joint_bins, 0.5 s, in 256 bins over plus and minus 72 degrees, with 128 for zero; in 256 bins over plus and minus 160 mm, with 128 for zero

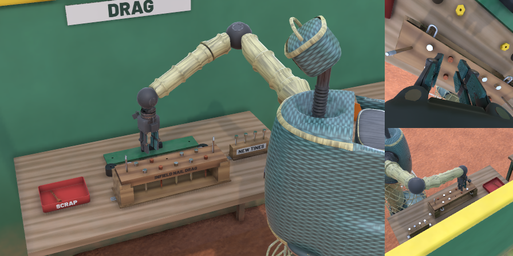R joints 118 44 51 106 -76 -67 -90, 730 -226 972, 1 0 -100, -60 -80 -1, 36. Torso joints 670. Camera 28 1431 2116, 25 -82 -51, -96 -29 0

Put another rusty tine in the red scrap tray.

126 128 126 128 126 131 128 81 128
